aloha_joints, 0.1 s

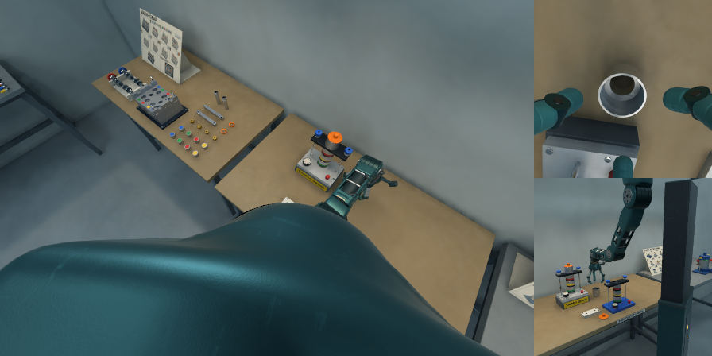R joints 27 29 60 -13 -51 -159, 542 -252 129, 0 0 -100, -74 67 0, 76, tips 0 -46 152, 40 23 152, -40 23 152. Torso joints 844. Base. Camera 90 18 919, 43 13 -89, 29 -96 0
[0.463, 0.508, 1.049, -0.228, -0.891, -2.781, 0.51, 0.000, -0.046, 0.152, 0.040, 0.023, 0.152, -0.040, 0.023, 0.152, 0.844, 0.000, 0.000, 0.000]

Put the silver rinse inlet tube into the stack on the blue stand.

[0.463, 0.506, 1.061, -0.226, -0.900, -2.782, 0.51, 0.000, -0.046, 0.152, 0.040, 0.023, 0.152, -0.040, 0.023, 0.152, 0.837, 0.000, 0.000, 0.000]
